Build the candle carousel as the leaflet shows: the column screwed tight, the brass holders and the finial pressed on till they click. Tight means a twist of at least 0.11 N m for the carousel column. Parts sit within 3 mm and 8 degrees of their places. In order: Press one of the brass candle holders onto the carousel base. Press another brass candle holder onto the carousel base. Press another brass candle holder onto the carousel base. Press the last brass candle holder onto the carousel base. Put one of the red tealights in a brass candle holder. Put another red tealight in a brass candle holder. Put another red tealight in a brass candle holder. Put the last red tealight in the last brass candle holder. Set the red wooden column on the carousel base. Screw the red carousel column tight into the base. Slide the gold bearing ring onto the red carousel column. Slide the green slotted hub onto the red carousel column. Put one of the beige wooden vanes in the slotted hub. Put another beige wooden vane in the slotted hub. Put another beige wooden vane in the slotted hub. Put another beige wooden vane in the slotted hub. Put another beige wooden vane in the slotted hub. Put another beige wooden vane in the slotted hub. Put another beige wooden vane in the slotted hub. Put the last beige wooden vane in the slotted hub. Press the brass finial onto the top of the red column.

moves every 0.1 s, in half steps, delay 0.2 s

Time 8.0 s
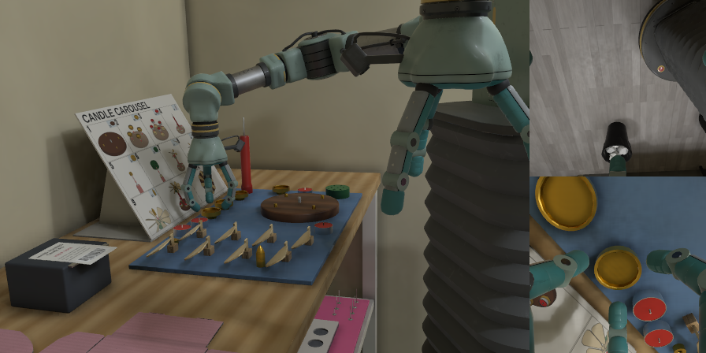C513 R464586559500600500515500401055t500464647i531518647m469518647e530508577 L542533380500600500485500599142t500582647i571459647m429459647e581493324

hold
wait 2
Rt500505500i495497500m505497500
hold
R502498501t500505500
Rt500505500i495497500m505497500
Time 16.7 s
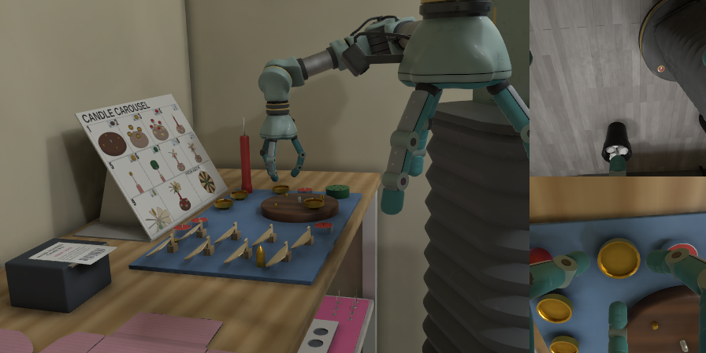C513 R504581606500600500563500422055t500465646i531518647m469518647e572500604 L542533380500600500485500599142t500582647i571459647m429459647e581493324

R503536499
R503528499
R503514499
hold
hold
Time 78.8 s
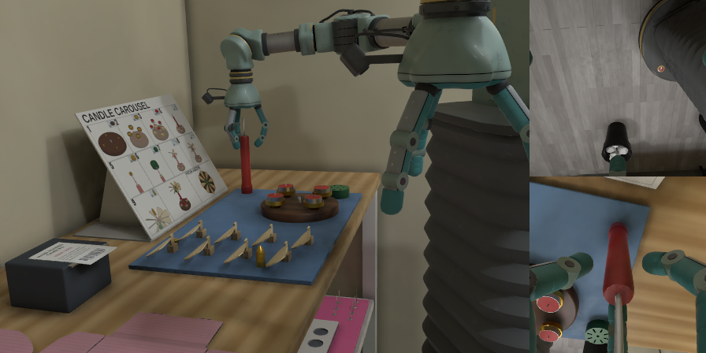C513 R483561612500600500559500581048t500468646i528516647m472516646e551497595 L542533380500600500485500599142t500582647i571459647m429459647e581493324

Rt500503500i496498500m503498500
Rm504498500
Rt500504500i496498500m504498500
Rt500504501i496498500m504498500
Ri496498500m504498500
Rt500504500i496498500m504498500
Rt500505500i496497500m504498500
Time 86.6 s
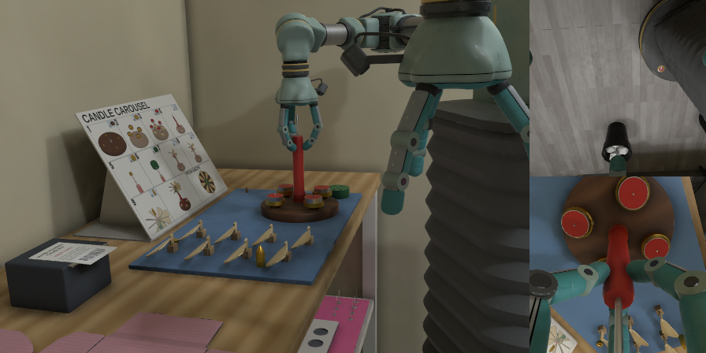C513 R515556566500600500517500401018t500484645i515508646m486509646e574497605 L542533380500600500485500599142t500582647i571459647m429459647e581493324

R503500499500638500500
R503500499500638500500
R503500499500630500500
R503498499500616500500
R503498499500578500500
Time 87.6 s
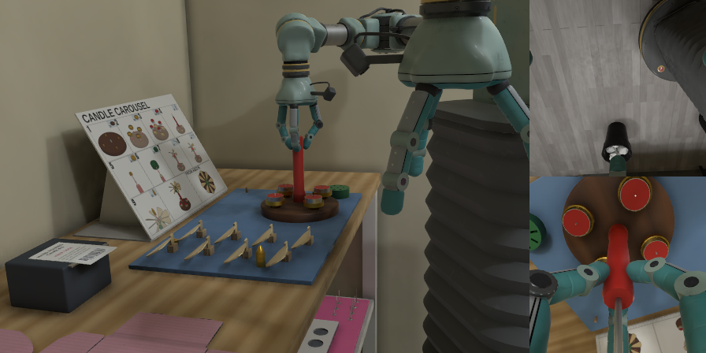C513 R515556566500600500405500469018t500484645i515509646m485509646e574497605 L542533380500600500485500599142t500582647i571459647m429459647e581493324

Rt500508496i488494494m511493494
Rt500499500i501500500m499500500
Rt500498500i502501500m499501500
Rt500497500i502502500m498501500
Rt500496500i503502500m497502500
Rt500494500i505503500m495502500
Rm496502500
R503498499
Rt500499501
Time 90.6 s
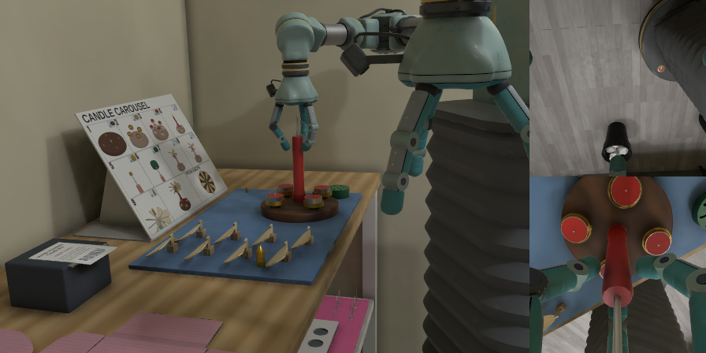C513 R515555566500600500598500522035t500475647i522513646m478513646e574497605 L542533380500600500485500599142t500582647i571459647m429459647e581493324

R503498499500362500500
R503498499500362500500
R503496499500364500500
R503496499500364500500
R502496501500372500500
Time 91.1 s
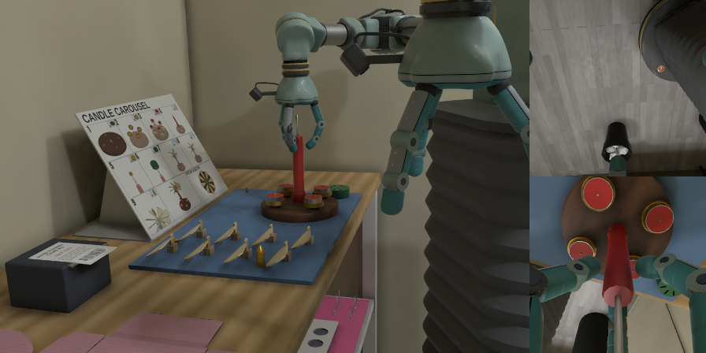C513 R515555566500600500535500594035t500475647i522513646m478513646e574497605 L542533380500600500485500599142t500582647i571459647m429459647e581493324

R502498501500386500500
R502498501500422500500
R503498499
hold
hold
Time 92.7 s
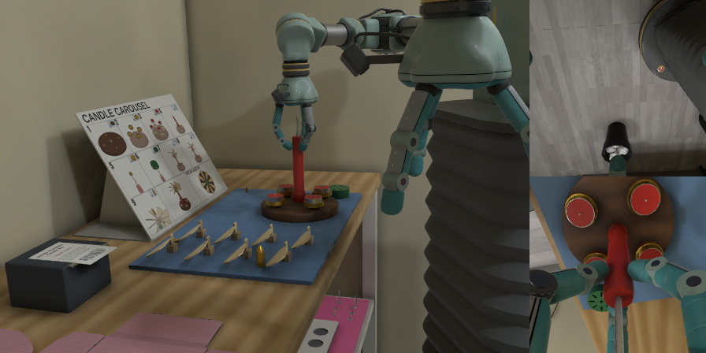C513 R515556566500600500447500585019t500483646i516509646m485509646e574497605 L542533380500600500485500599142t500582647i571459647m429459647e581493324

R503496499500588500500t500520488i475486482m525485482
R503496499499616502500t500521488i474485482m526484481
R503498499499630502500
R503498499499636502500t500522487i472485480m528483479
R503498499500638500500
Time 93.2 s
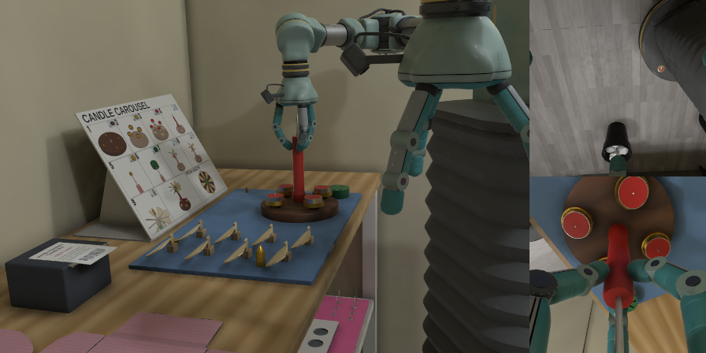C513 R515556566500600500484500599018t500483646i516509645m485509646e574497605 L542533380500600500485500599142t500582647i571459647m429459647e581493324

R502498501500638500500
R502498501500638500500
R503498499500638500500
R503498499500638500500
R504498500500638500500
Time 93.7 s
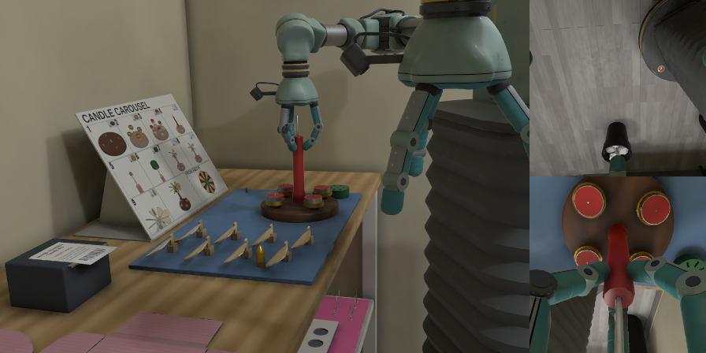C513 R515556566500600500572500569018t500483646i515509645m485509645e574498605 L542533380500600500485500599142t500582647i571459647m429459647e581493324

R504498500500638500500
R504498500500638500500
R504498500500638500500
R504498500500638500500
R503498499500638500500
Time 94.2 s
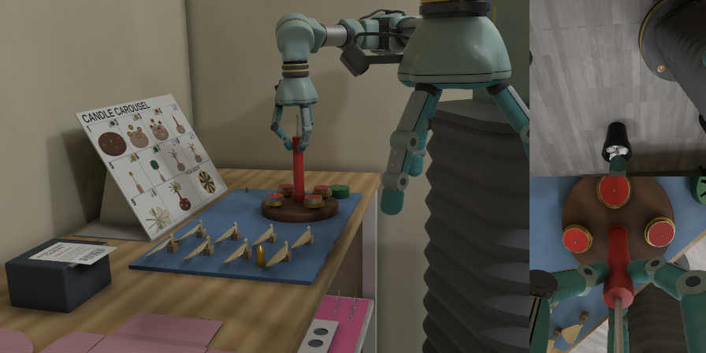C513 R514556566500600500597500478018t500483646i515509645m485509645e574498605 L542533380500600500485500599142t500582647i571459647m429459647e581493324

R503498499500638500500
R503498499500638500500t500523486i472484479m528482478
R503498499500638500500
R503498499500638500500
R503498499500638500500
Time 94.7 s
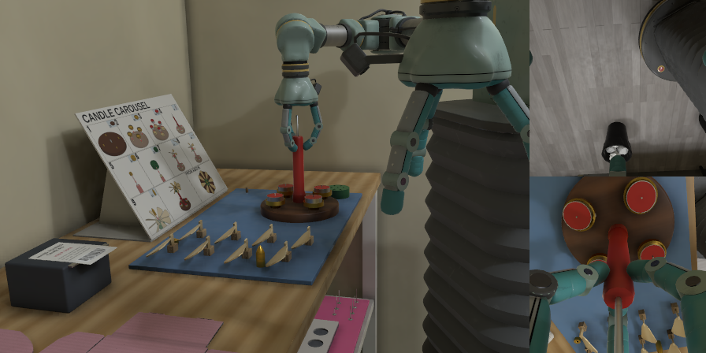C513 R515556566500600500535500406018t500483646i515509645m485509645e574498605 L542533380500600500485500599142t500582647i571459647m429459647e581493324

R503498499500640500500t500524486i471484479m529482478
R503498499500640500500
R503498499500634500500
R503498499500624500500
R503498499500596500500
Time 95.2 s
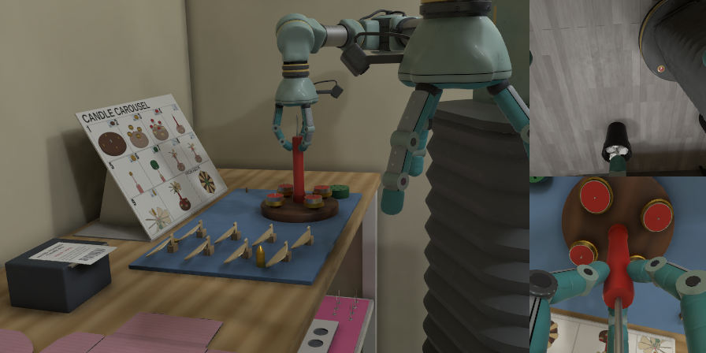C513 R515556566500600500441500419018t500484645i515509645m485509645e574498605 L542533380500600500485500599142t500582647i571459647m429459647e581493324

R503498499500558500500
hold
hold
hold
hold
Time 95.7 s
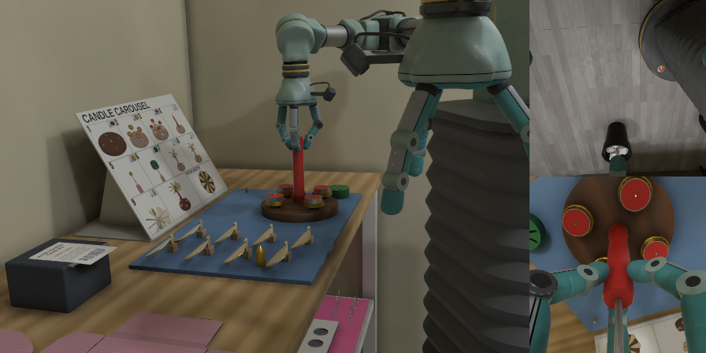C513 R515556566500600500405500469018t500484645i515509645m485509645e574498605 L542533380500600500485500599142t500582647i571459647m429459647e581493324

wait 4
Rt500512494i484491491m516490491
Rt500501500i499500500m501500500
Rt500498500i501501500m499501500
Rt500498500i502501500m498501500
Rt500497500i503501500m497501500
Rt500495500i504502500m496502500
Rt500495500i504503500m496502500
hold
Ri502501501
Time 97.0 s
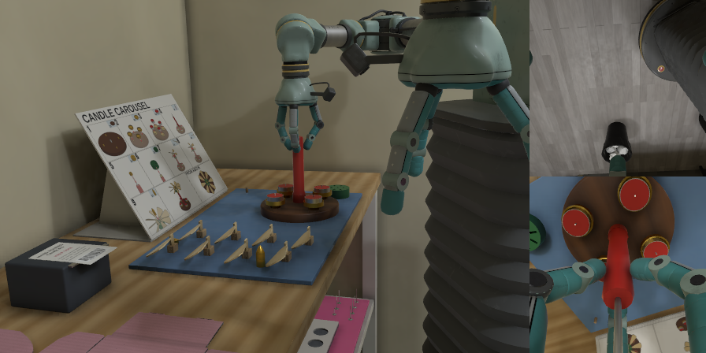C513 R515556566500600500405500469027t500479646i519510646m481511646e574498605 L542533380500600500485500599142t500582647i571459647m429459647e581493324

hold
R502498501500482500500t500499501
R502496501500450500500
R502496501500414500500
R503494499500386500500
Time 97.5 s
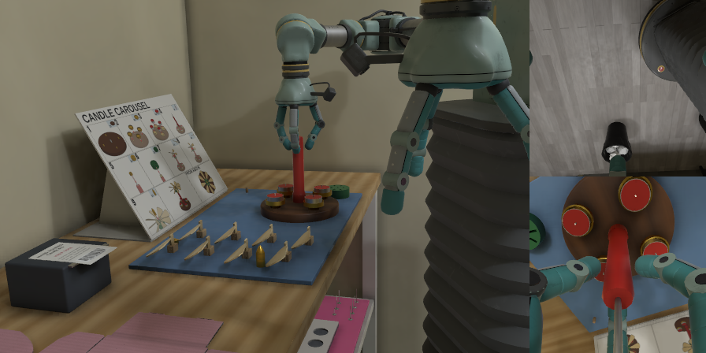C513 R515556566500600500406500465034t500475646i522513647m479512646e574498605 L542533380500600500485500599142t500582647i571459647m429459647e581493324

R503494499500370500500
R503494499500364500500
R503496499499362502500
R503496499499362502500
R503498499500362500500
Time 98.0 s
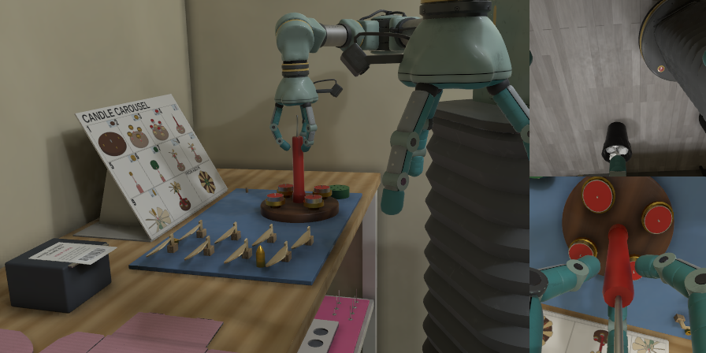C513 R515556566500600500463500407034t500474647i522512647m479512646e574498605 L542533380500600500485500599142t500582647i571459647m429459647e581493324

R503498499500362500500
R503498499500362500500
R502498501500362500500
R502496501500362500500
R503496499500362500500
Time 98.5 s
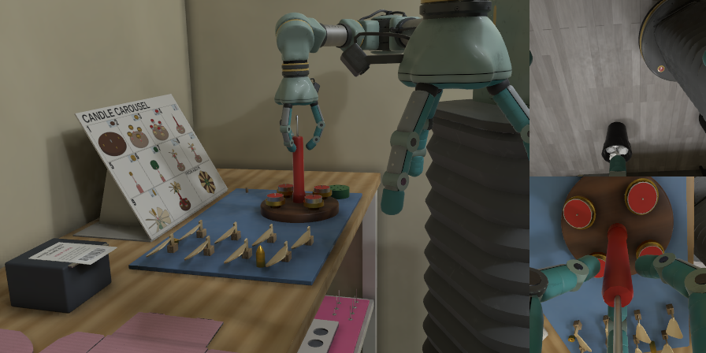C513 R515556566500600500557500418034t500474647i522512647m479512646e574498605 L542533380500600500485500599142t500582647i571459647m429459647e581493324

R503496499499362502500
R503498499499362502500
R503498499499362502500
R503498499500362500500
R503498499502362501500
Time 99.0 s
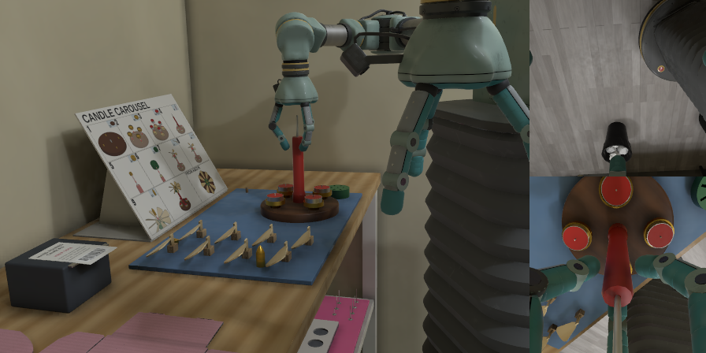C513 R515556566500600500600500502034t500474647i522512647m479512646e574498605 L542533380500600500485500599142t500582647i571459647m429459647e581493324

R503498499502362501500
R503498499500362500500
R503496499500362500500
R502496501500364500500
R502496501500364500500
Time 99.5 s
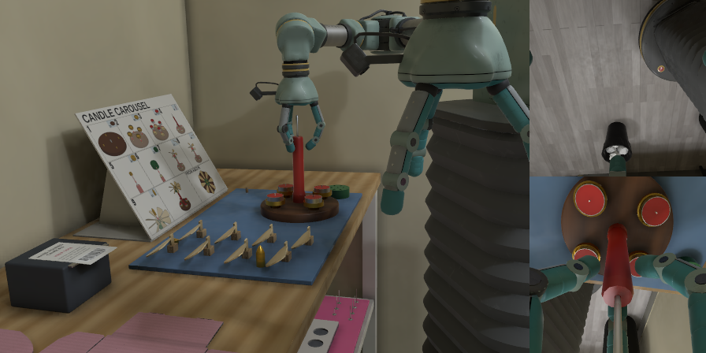C513 R515556566500600500554500584034t500474647i522512647m479512646e574498605 L542533380500600500485500599142t500582647i571459647m429459647e581493324

R502498501500368500500
R503498499500376500500
R503498499500402500500
R503498499500440500500
hold
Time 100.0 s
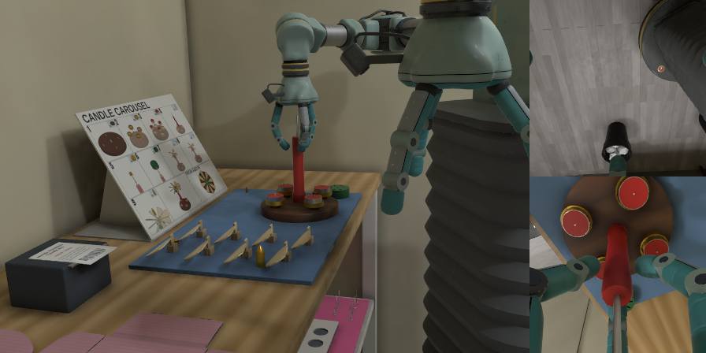C513 R514556566500600500464500593034t500474647i522512647m479512646e574498605 L542533380500600500485500599142t500582647i571459647m429459647e581493324

hold
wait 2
Rt500506500i495498500m503498501
hold
Rt500506500i495498500m504498501
Rt500504500i495497500m505497500
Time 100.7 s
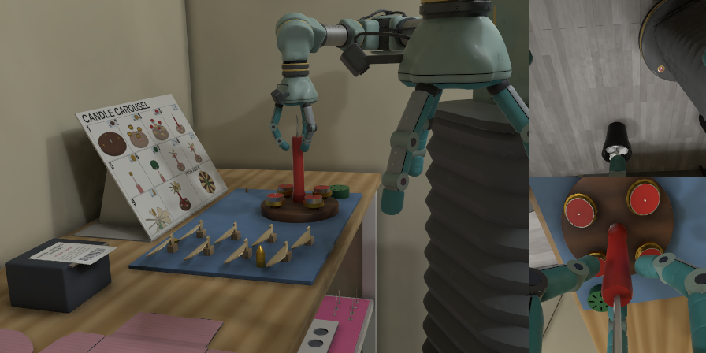C513 R515556566500600500447500585033t500475647i522512647m479512646e574498605 L542533380500600500485500599142t500582647i571459647m429459647e581493324

Rt500505498i494496497m506497497
Rt500514493i484491491m516491491
R503498499500518500500t500515492i483490489m517490489
R503496499500552500500t500515492i482489489m518490489
R503496499500590500500t500520490i477486485m523486485
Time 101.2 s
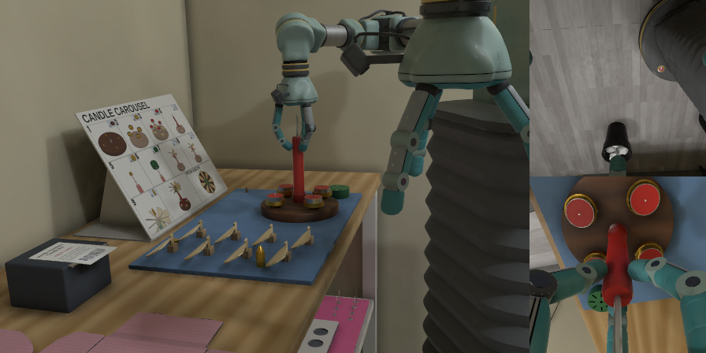C513 R515556566500600500447500585020t500482647i516509646m484509646e574498605 L542533380500600500485500599142t500582647i571459647m429459647e581493324

R502496501500616500500t500522487i474484481m526484481
R502496501500630500500t500523487i473484480m527484481
R502498501502636501500m526484481
R502498501502638501500
R502498501502638501500
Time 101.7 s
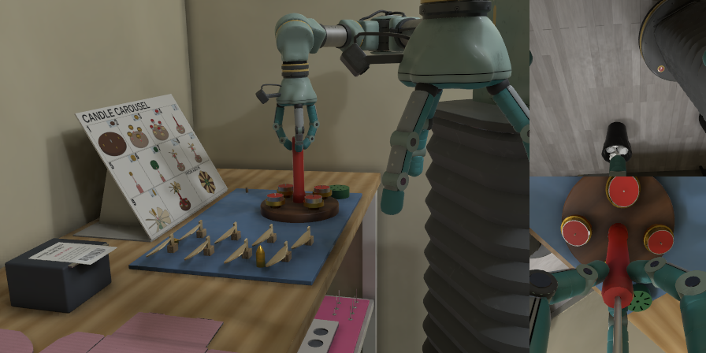C513 R515556566500600500503500600018t500483646i515509645m485509645e574499605 L542533380500600500485500599142t500582647i571459647m429459647e581493324

R502498501499638502500
R502498501499638502500
R504498501500640500500
R503498499500640500500
R503498499500640500500
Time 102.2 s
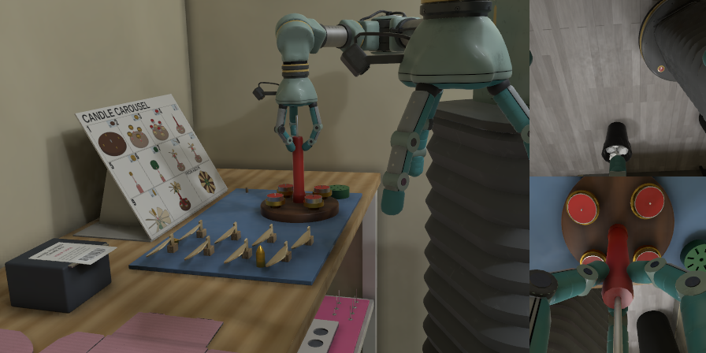C513 R514556566500600500585500553018t500483646i515509645m485509645e574499605 L542533380500600500485500599142t500582647i571459647m429459647e581493324

R503498499500638500500
R504496501500638500500
R504498501500638500500
R502498501500638500500
R503498499500638500500
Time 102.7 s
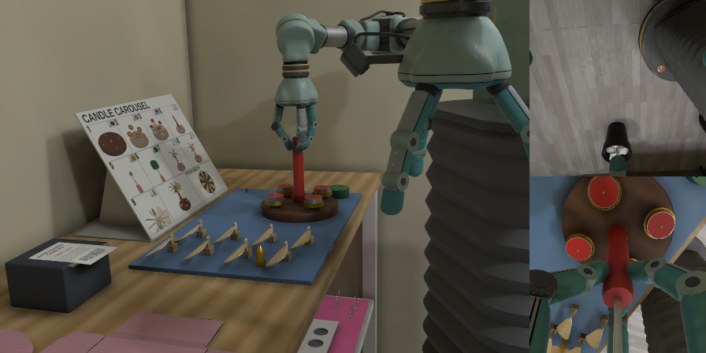C513 R515556566500600500591500458018t500483646i515509645m485509645e574499605 L542533380500600500485500599142t500582647i571459647m429459647e581493324

R503498499500638500500
R503498499500638500500
R503498499500638500500
R503498499500638500500
R502498501500640500500
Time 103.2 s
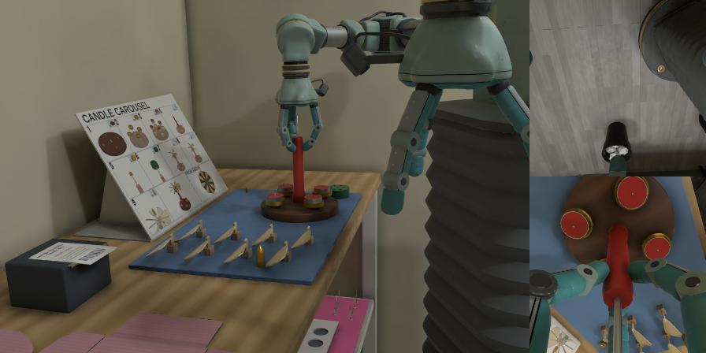C513 R515556566500600500515500401018t500483646i515509645m485509645e574499605 L542533380500600500485500599142t500582647i571459647m429459647e581493324

R502496501500640500500
R502496501500634500500
R503498499500624500500
R503498499500596500500
R502498501499560502500
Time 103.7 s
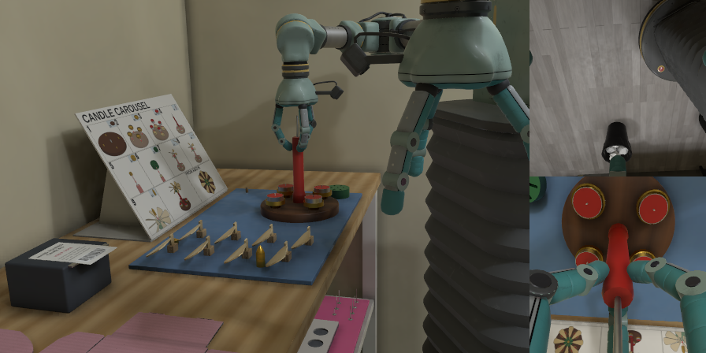C513 R515556566500600500425500433018t500483646i515509645m485509645e574500605 L542533380500600500485500599142t500582647i571459647m429459647e581493324

hold
hold
R503496499500500500500
Rt500523486m525483481
hold
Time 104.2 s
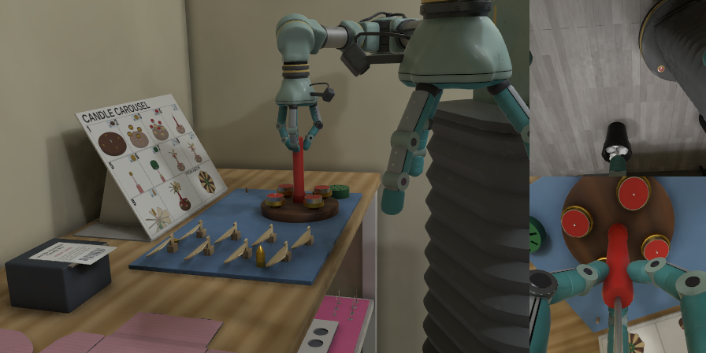C513 R515556566500600500404500471018t500483646i515509645m485509645e574500605 L542533380500600500485500599142t500582647i571459647m429459647e581493324

hold
Rt500518491i479487486m520487487
Rt500506497i492495496m507495496
Rt500499500i501500500m499500500
Rt500498500i502501500m498501500
Rt500497500i503502500m498502500
Rt500497500i503502500m497502500
Rt500495500i504502500m496502500
